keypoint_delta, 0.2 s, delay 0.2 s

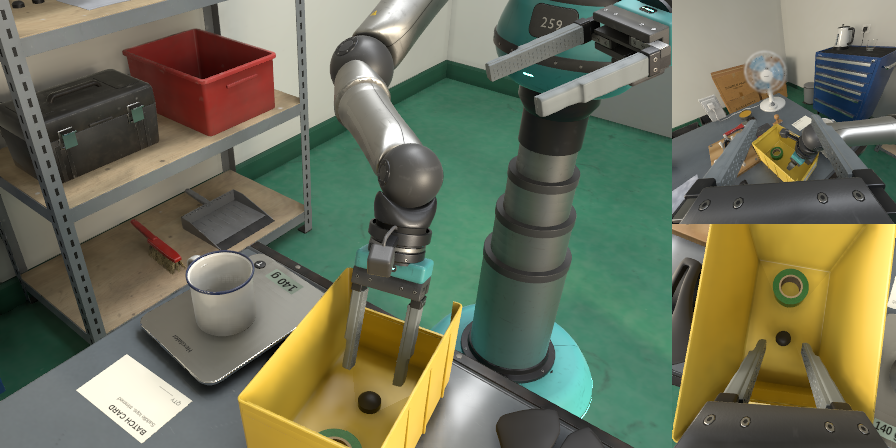R 42 556 515, -16 93 -34, -91 0 42, 52. L 169 222 546, -92 29 -26, -27 3 96, 80. Camera 611, 0 57 82, 100 1 0

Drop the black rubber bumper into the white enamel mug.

R495535489501499500501499500 L500500500
